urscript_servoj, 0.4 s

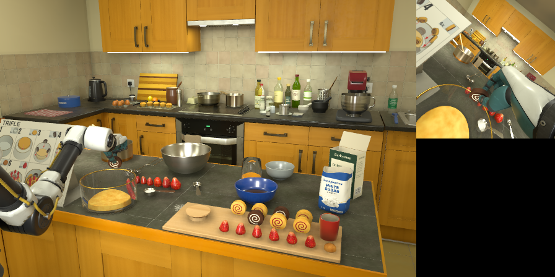R joints 33 -7 86 2 -54 -9, 682 -152 161, 48 7 -88, 87 14 48, 2, tips 15 35 124, 16 59 125, 7 45 63, -10 42 56, -22 41 51. Torso joints 446. Base. Camera -482 -712 557, 95 18 -25, 18 -98 -1
servoj([0.5780, -0.1296, 1.5019, 0.0356, -0.9390, -0.1575])
rq_move(249)
set_thumb([0.015, 0.035, 0.124])
set_index([0.016, 0.059, 0.125])
set_middle([0.007, 0.045, 0.063])
set_ring([-0.010, 0.042, 0.056])
set_little([-0.022, 0.041, 0.051])
set_torso([0.446])
set_base([0.000, 0.000, 0.0000])

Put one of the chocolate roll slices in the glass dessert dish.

servoj([0.5756, -0.1661, 1.4672, 0.0135, -0.8794, -0.1601])
rq_move(255)
set_thumb([0.016, 0.044, 0.121])
set_index([0.017, 0.051, 0.122])
set_little([-0.021, 0.041, 0.051])
set_base([0.000, 0.000, 0.0002])
